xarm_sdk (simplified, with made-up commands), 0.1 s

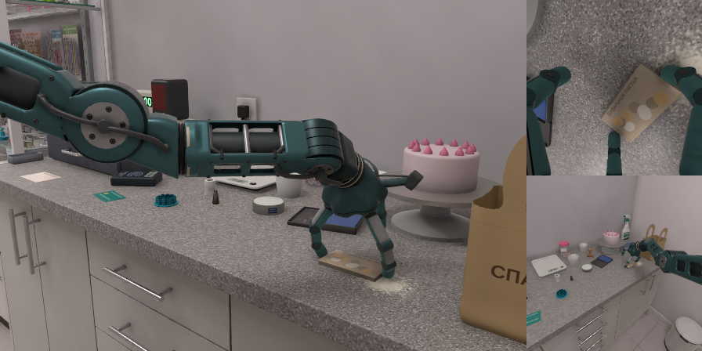R 760 107 28, 28 24 -93, -71 -60 -37, 118, tips 0 -65 153, 59 34 152, -60 34 152. Camera 467 -578 332, 17 95 -24, 98 -18 0
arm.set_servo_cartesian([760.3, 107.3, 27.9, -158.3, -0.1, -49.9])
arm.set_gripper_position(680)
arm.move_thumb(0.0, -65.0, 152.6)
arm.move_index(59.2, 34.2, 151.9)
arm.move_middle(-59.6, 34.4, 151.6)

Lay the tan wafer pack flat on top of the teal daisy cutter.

arm.set_servo_cartesian([760.3, 107.6, 24.3, -158.1, -0.1, -49.9])
arm.set_gripper_position(600)
arm.move_thumb(0.0, -67.2, 152.7)
arm.move_index(51.2, 29.2, 152.9)
arm.move_middle(-50.5, 29.4, 152.6)
